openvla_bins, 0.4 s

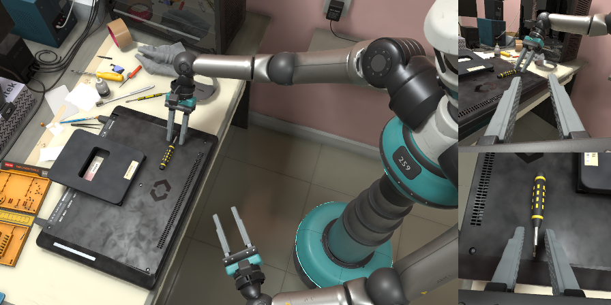R -159 -42 1198, -18 87 46, -94 -29 16, 28. L -8 153 970, -33 -81 48, 92 -39 -3, 36. Camera 1102, -1 -47 -88

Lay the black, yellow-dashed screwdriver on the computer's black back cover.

130 112 109 128 128 128 90 128 128 128 128 128 128 115
